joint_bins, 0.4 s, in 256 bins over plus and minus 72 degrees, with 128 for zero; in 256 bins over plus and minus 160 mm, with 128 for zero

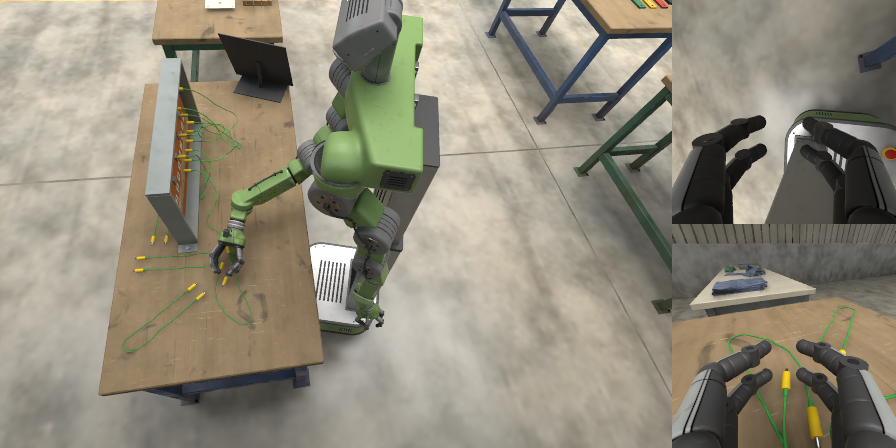R joints -34 3 26 45 96 -58 9, 429 269 905, 7 95 -31, 100 -7 0, 27, tips 18 -21 146, 18 22 147, -18 22 147, -18 -22 146. L joints -17 -48 31 19 0 -22 -153, -147 275 571, -27 11 -96, 96 1 -27, 40, tips 18 28 147, 18 -28 147, -18 -28 147, -18 28 147. Torso joints 815. Base. Camera 79 709 2112, -1 -50 -87, -99 -12 8

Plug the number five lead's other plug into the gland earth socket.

131 148 111 111 139 117 111 24 128 130 127 128 125 127 128 125 127 128 130 127 128 128 128 128 128 128 128 82 128 128 128 128 128 128 128 128 128 128 128 128 128 128 128 128
